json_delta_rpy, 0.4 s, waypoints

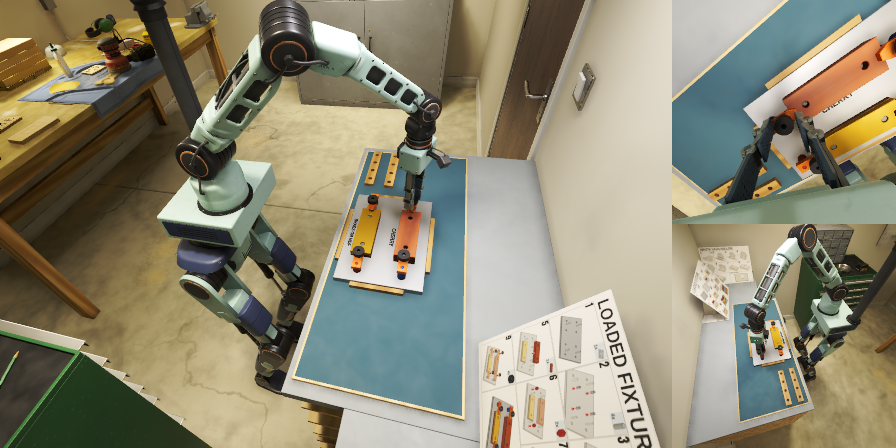R 517 168 92, 0 0 -100, -34 -94 0, 40. Base. Camera 549 -608 786, -23 66 -72, 96 25 -8

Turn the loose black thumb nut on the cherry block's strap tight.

{"arm": {"position": {"x": -0.7, "y": 0.6, "z": 0.6}, "rotation": {"roll": 0.3, "pitch": -0.5, "yaw": 47.2}, "grip": 0.19}, "base": {"forward": 0.0, "left": 0.2, "turn_left": 0.0}}
